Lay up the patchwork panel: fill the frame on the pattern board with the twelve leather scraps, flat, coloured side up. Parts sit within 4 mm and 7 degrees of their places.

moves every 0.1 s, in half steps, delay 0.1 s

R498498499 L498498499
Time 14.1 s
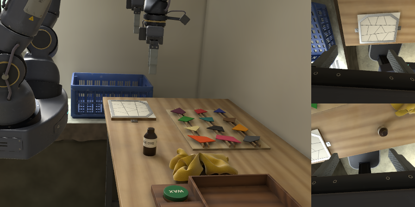C516 R505554520500600500505500400110e451472468 L486536620500600500505500400110e411467603

B503497496
B511488487
R500500496 B522477475
B532466464
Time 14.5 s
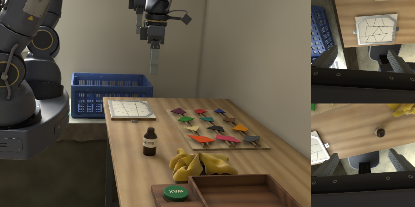C516 R509553513500600499502499400110e454472462 L494536613500600500502500400110e418468598

B538459456
B540456453
B538459456
B533465462
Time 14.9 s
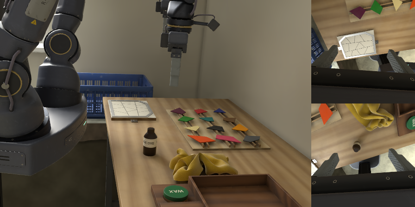C516 R524554480499600500489500401110e462472438 L522536582500600500489500401110e444468577

B524475472
B514485483
hold
hold
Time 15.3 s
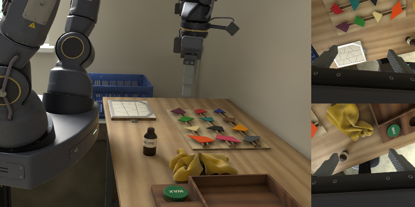C516 R528554466500600500483500401110e464472427 L532535568500600500484500401110e454467567

hold
hold
hold
hold
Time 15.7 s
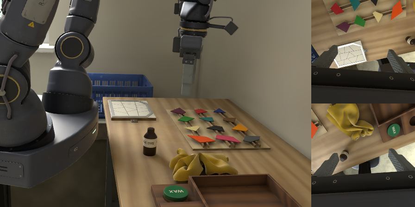C516 R528554467500600500483500401110e464472428 L532536568500600500484500401110e454468568

hold
L505512496500494500462
L515530491500486500500
L532562480500474500500
L545588474500464500500
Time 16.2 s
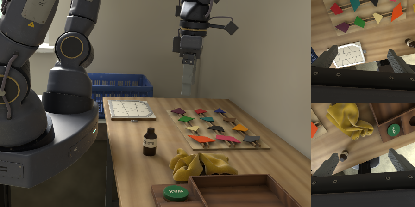C516 R528554467500600500483500401110e464472428 L534540567500600500490500400109e459468568

L555606469501456498500
L558612468501452498500
L558612468499452497500
L559614466499452497500
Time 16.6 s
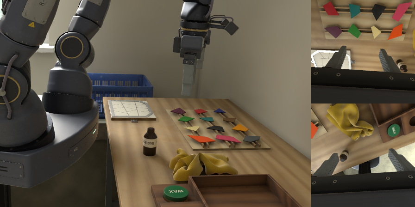C516 R528554467500600500483500401110e464472428 L547565560499600500526500403072e476473566

L559614466501452498500
L559614466501452498500
L557608470499454497500
L554600470499456497500
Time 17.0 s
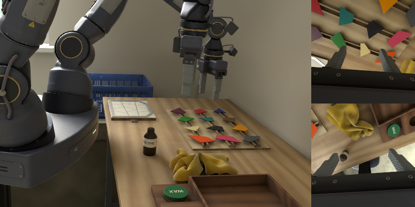C516 R528554467500600500483500401110e464472428 L558586555499600500553501415072e496484560

L540574478499468497500
L526544486501480498500
L510518495501490498500
L502504497
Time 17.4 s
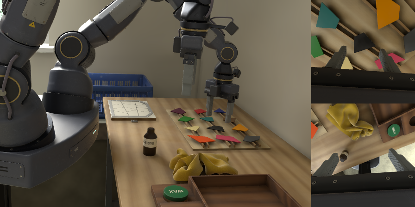C516 R528554467500600500483500401110e464472428 L566600551500600500570501428072e505492556

hold
hold
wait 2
L498496499
hold
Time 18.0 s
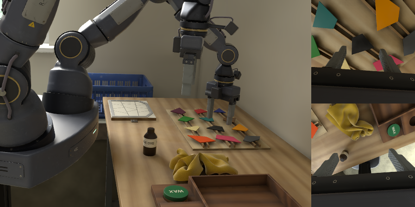C516 R528554467500600500483500401110e464472428 L566601551500600500570500428072e505492556

L497496498
hold
hold
hold
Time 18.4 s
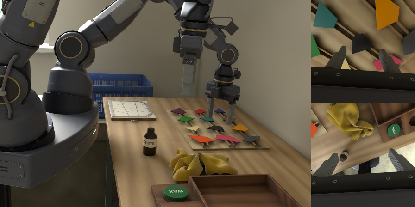C516 R528554467500600500483500401110e464472428 L566600550500600500570500428072e505492556

L500514500
L500528500
L501530503
L501524503
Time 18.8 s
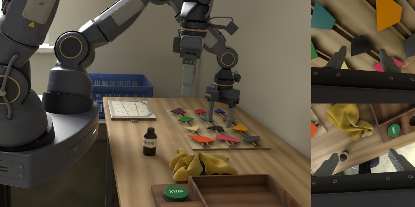C516 R528554467500600500483500401110e464472428 L566605551500600500570500428072e507494556

L499518502
L498514499
hold
L498502499
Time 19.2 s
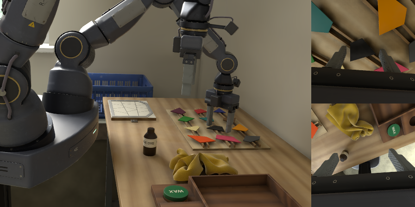C516 R528554467500600500483500401110e464472428 L566608551500600500570500428072e509496556

hold
hold
L498498499500500500484
hold
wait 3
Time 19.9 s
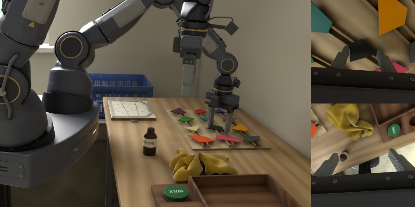C516 R528554467500600500483500401110e464472428 L566608551500600500570500428058e509496556

hold
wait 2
L497484501
L492470502500502500500
L472466511500508500500
